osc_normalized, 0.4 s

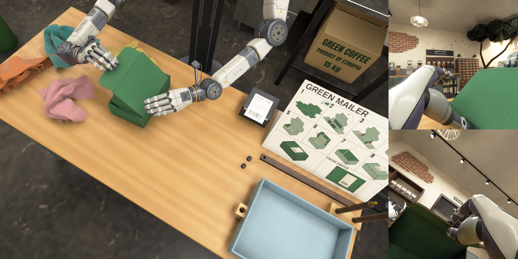R 517 -314 171, 36 90 -24, 7 23 97, 0, tips 15 38 124, 21 51 126, 4 51 124, -13 51 122, -28 50 109. L 615 -166 108, 15 -89 -43, -65 25 -72, 96, tips 15 10 124, 21 -104 124, 4 -104 125, -13 -104 122, -28 -103 103. Base. Camera 1080 -25 884, -43 2 -90, -10 99 7

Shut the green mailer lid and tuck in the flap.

[0.023, 0.078, 0.051, 0.067, -0.019, -0.001, 1.00, 0.006, 0.028, -0.016, -0.003, -0.022, -0.012, -0.001, -0.007, -0.002, 0.003, -0.010, -0.002, 0.003, -0.009, -0.003, 0.000, 0.000, 0.000, 0.000, 0.000, 0.000, -0.99, 0.000, 0.000, 0.000, 0.000, 0.000, 0.000, 0.000, 0.000, 0.000, 0.000, 0.000, 0.000, 0.000, 0.000, 0.000, 0.000, 0.000, 0.000]
